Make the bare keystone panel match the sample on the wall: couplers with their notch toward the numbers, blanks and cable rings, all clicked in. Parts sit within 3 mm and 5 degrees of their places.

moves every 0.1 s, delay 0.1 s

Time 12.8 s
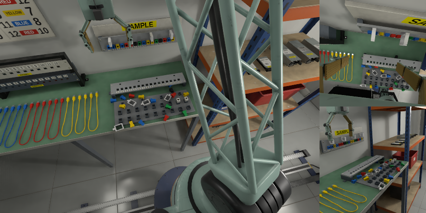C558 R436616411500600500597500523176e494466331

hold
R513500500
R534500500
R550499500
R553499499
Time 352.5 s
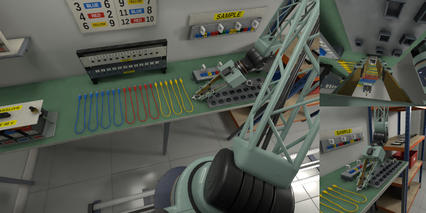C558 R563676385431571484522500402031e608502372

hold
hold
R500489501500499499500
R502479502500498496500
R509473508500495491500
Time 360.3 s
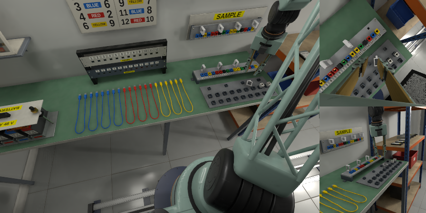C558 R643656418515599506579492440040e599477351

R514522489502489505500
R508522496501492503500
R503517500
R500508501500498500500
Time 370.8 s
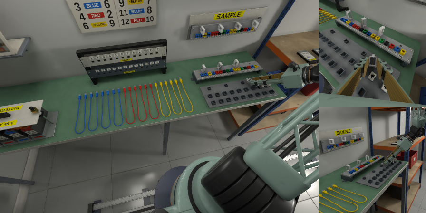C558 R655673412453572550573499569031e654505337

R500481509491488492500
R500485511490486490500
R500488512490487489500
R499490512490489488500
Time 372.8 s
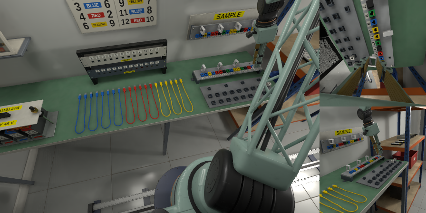C558 R655654436533594489513507599031e595491368

R499495517501489483500
R499495519502488484500
R499496520503488484500
R500502522504487486500
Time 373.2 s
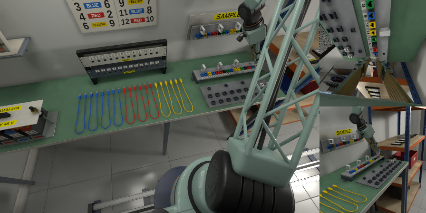C558 R654652443555583496499505600031e585492372

R499507523505486488500
R498515518504488491500
R498519510503491494500
R500514504
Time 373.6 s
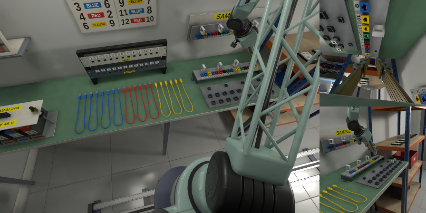C558 R654655452568573511482501598031e580496377

R500505500
hold
hold
R500503500499499500500
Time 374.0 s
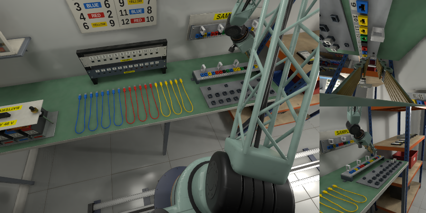C558 R654658453569571516478500598031e580498379

R500506501
R500507501
R500506500
R500507500
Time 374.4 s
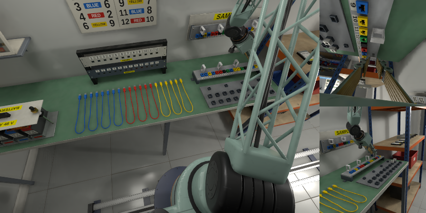C558 R654660453569571515477501597031e581499380

R500509500
hold
hold
R500501500
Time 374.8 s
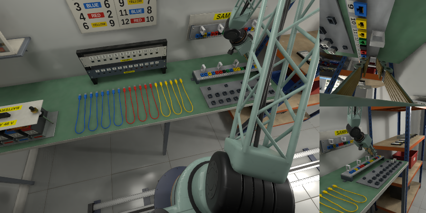C558 R654663453569571516477501597031e581501381

hold
R500502500
R501505500
R503509500
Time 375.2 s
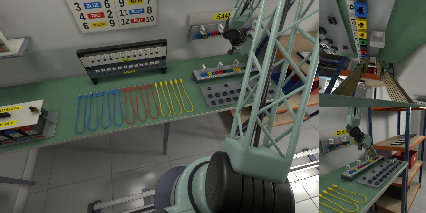C558 R654663453569570516477501597031e581501382

R504514501
R505517501
R505517501
R505515501
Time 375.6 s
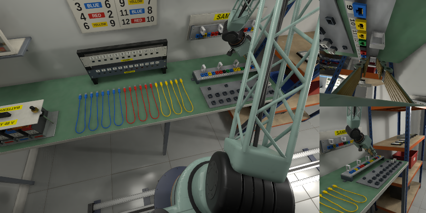C558 R654663453571568516477501597031e581503383

R503509501
R500502500499500503510
R500500500499500503509
hold
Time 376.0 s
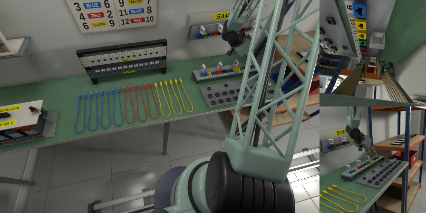C558 R653663453571569516477501597031e580502382

hold
R499499500
R494492499
R489484497
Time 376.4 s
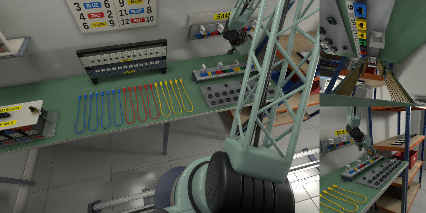C558 R653663453569570516477501597040e581502382

R485474496
R485468496500500500504
R486462496
R487458498
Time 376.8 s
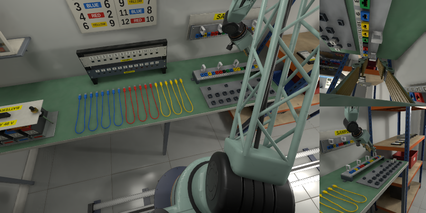C558 R647651451569570517477500597040e576494376

R489460498
R492465498
R496473499
R498479500
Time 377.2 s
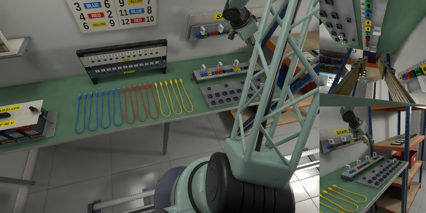C558 R643635450569570517477500597044e571482367

R499488500
hold
hold
hold
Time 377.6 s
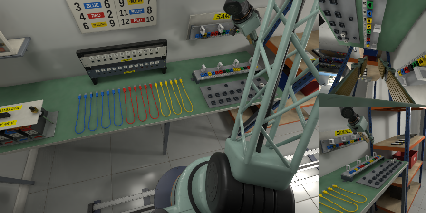C558 R642630450569571516477500597044e570479363

hold
hold
hold
hold
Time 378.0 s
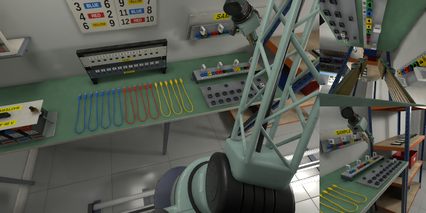C558 R643630450569570516477501597044e570479364

hold
hold
hold
hold
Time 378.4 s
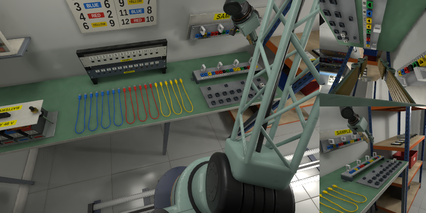C558 R643630450569570516477501597044e570479364

done
